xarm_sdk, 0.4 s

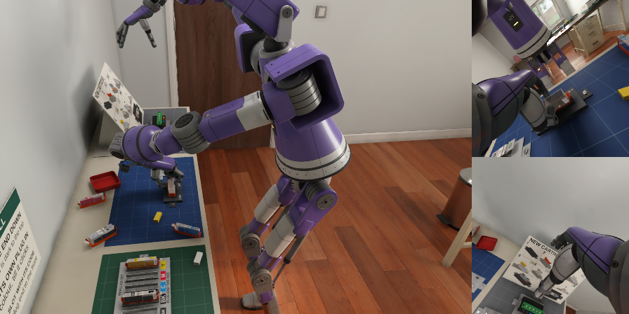R 479 -369 428, 0 0 -100, 100 0 0, 96, tips 15 -12 123, 21 106 124, 4 106 125, -13 107 122. L 383 -20 27, -26 -1 -97, 97 -1 -26, 7, tips 18 -31 106, 18 -62 109, 6 -44 66, -10 -41 59. Base. Camera 360 1001 773, -16 -84 -52, -98 17 4
right.set_servo_cartesian([479.5, -368.8, 428.5, 179.9, 0.0, 90.0])
right.set_gripper_position(850)
right.move_thumb(14.9, -12.0, 123.1)
right.move_index(21.1, 105.6, 124.2)
right.move_middle(3.9, 106.3, 125.3)
right.move_ring(-12.6, 106.7, 121.6)
left.set_servo_cartesian([382.5, -19.9, 27.4, -165.2, 0.6, 89.4])
left.set_gripper_position(58)
left.move_thumb(17.8, -31.2, 106.2)
left.move_index(18.3, -61.8, 108.5)
left.move_middle(6.4, -43.7, 66.4)
left.move_ring(-9.8, -41.1, 59.4)
base.move(0.0, 0.0, 0.0)

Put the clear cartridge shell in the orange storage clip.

right.set_servo_cartesian([479.5, -368.8, 428.4, 179.9, 0.0, 90.0])
left.set_servo_cartesian([387.2, -20.3, 24.5, -168.7, 0.5, 89.3])
left.set_gripper_position(26)
left.move_thumb(18.0, -32.9, 105.1)
left.move_index(18.9, -57.3, 106.8)
left.move_middle(6.3, -43.7, 66.9)
left.move_ring(-9.8, -41.1, 59.3)
base.move(0.0, 0.1, 0.0)
